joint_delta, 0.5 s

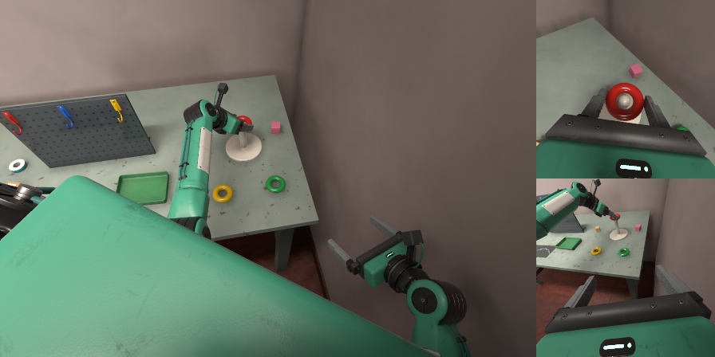R joints -15 7 -17 123 41 -56 136, 436 -26 247, 51 72 -46, 82 -57 1, 110. L joints 22 5 29 72 28 -60 129, 708 435 141, 71 -17 -69, -23 -97 1, 69. Torso joints 888. Camera 117 33 866, 49 25 -84, 45 -89 0

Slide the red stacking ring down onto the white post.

L510508511365547601412490
